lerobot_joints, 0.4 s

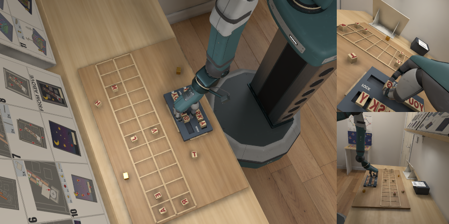R joints -13 58 125 -41 18, 496 125 55, 1 19 -98, 100 -3 0, 8, tips 15 29 124, 16 61 125, 6 44 71. Torso joints 779. Base. Camera 753 526 1206, -17 -35 -92, -92 38 2
{"j1.pos": -12.9, "j2.pos": 57.5, "j3.pos": 124.9, "j4.pos": -40.8, "j5.pos": 18.2, "grip.pos": 8, "thumb_x.pos": 15.4, "thumb_y.pos": 29.3, "thumb_z.pos": 124.4, "index_x.pos": 16.1, "index_y.pos": 60.8, "index_z.pos": 125.3, "middle_x.pos": 6.3, "middle_y.pos": 43.9, "middle_z.pos": 70.8, "t1.pos": 778.5, "forward.pos": 0.0, "left.pos": 0.0, "turn_left.pos": 0.0}

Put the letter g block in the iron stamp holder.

{"j1.pos": -12.7, "j2.pos": 58.8, "j3.pos": 124.1, "j4.pos": -41.0, "j5.pos": 17.9, "grip.pos": 0, "thumb_x.pos": 15.9, "thumb_y.pos": 33.0, "thumb_z.pos": 123.6, "index_x.pos": 16.5, "index_y.pos": 57.7, "index_z.pos": 124.4, "middle_x.pos": 6.2, "middle_y.pos": 43.6, "middle_z.pos": 71.2, "t1.pos": 778.6, "forward.pos": 0.1, "left.pos": 0.0, "turn_left.pos": 0.0}
